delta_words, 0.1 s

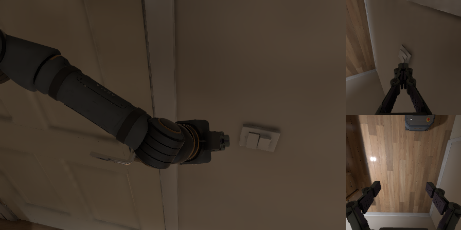R 22 897 -333, 0 100 0, 24 0 97, 106. L 85 737 441, 52 73 45, -5 -50 87, 0. Camera 2038, -2 82 57, 100 2 0

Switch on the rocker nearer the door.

R away 1 tipaway 0 L right 25 down 25 tipaway 3 tipright 5 open 1
